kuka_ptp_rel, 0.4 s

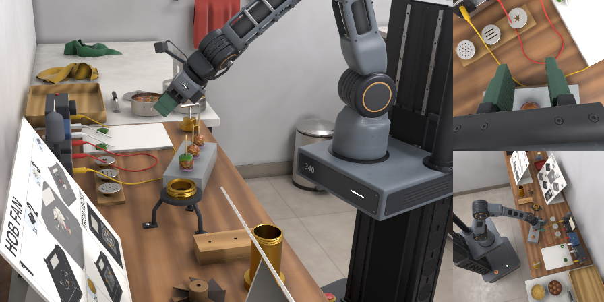R joints 20 12 118 125 -17 67, 518 -210 171, 52 -43 -74, -62 -78 3, 41. Torso joints 485. Base. Camera 1089 912 576, -52 -77 -38, -84 55 3

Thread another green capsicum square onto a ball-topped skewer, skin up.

PTP_REL {A1 9.24, A2 5.20, A3 -4.71, A4 -19.20, A5 12.17, A6 11.88}
